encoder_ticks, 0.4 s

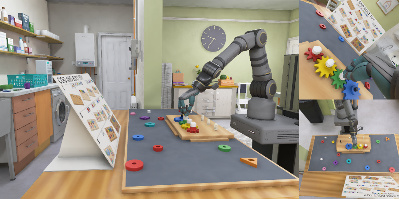R joints -24 15 -1 110 144 -24 -127, 513 159 81, 1 1 -100, 100 -1 1, 0, tips 11 35 105, 18 41 105, 3 40 104. Torso joints 533. Base. Camera 754 986 265, -10 -98 -14, -100 10 1
1773,2222,2032,3297,3690,1779,600,0,11,35,105,18,41,105,3,40,104,533,0,0,2048

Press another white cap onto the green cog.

1781,2221,2039,3295,3702,1769,586,0,13,43,102,17,37,103,3,40,104,532,0,0,2048
